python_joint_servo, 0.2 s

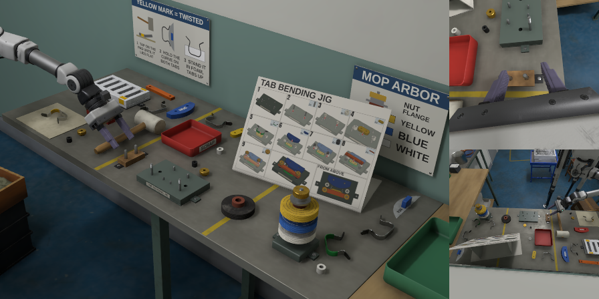R joints -58 100 96 129 86 34 0, 663 -190 884, 23 -67 -71, -94 -33 0, 61. Torso joints 568. Base. Camera -86 -1633 1816, 54 67 -52, 79 -62 2
arm.servo_j([-1.005, 1.748, 1.677, 2.252, 1.492, 0.591, 0.004])
arm.gripper.move(0.061)
torso.move(0.568)
base.move(0.000, 0.000, 0.000)

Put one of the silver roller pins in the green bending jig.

arm.servo_j([-0.981, 1.720, 1.740, 2.236, 1.560, 0.560, -0.009])
arm.gripper.move(0.028)
